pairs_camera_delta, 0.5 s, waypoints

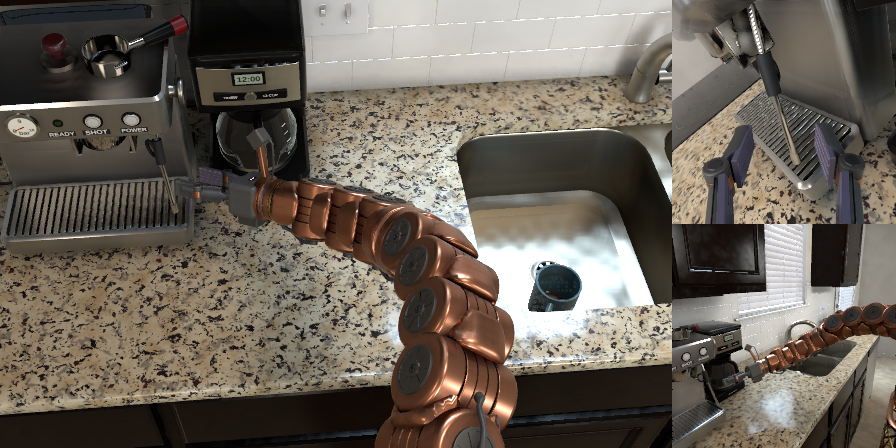R -223 -68 1316, -88 -21 42, 47 -34 81, 53. Camera 1139, 0 -62 -78

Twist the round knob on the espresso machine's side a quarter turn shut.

position x=+58 y=-58 z=-50 rotation rx=-7.9 ry=-26.2 rz=+17.5
